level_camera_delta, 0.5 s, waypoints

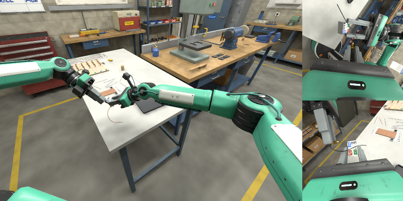R -195 404 493, -86 45 23, 25 0 97, 30. L -227 363 447, 73 66 -19, 64 -75 -16, 13. Camera 562, 0 63 77, 100 0 0

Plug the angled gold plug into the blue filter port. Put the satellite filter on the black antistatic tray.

R500500500500500500470 L496512503499500500487
